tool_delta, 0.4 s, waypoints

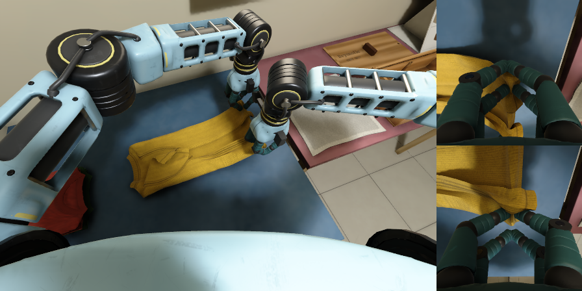R 119 468 249, 0 100 0, 94 0 34, 1, tips 19 -5 128, 19 12 128, -19 8 130, -19 -1 130. L 67 469 402, 0 100 0, 94 0 34, 0, tips 19 2 131, 19 -7 133, -19 -6 129, -19 11 129. Base. Head 0 62. Camera 1309, 0 88 47, 100 0 0

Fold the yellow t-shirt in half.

R499492489500500500499t500524484i500463474m500458463r500539462 L500492489t500469475i500546457m500538466r500460468 B500500500
